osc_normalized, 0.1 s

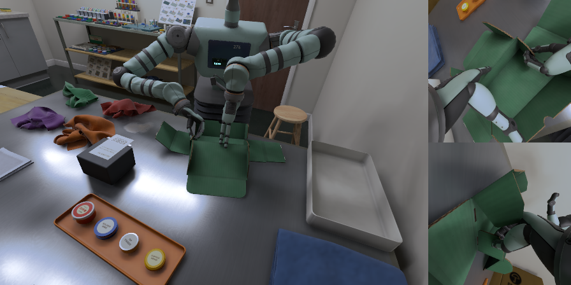R 486 -104 44, 78 3 -63, -3 100 1, 0, tips 9 31 104, 16 42 105, 2 41 105. L 464 11 98, -52 3 -86, -85 7 52, 81, tips 13 31 89, 24 -121 81, 4 -134 79. Base. Camera 1133 -25 509, -80 -1 -59, -6 100 7

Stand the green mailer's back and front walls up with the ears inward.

[-0.013, -0.001, 0.017, 0.000, 0.000, 0.000, 1.00, 0.000, 0.000, 0.000, 0.000, 0.000, 0.000, 0.000, 0.000, 0.000, 0.000, 0.000, 0.000, 0.000, 0.000, 0.000, -0.99, 0.000, 0.000, 0.000, -0.007, -0.029, -0.036, 0.000, 0.000, 0.000, 0.000, 0.000, 0.000]
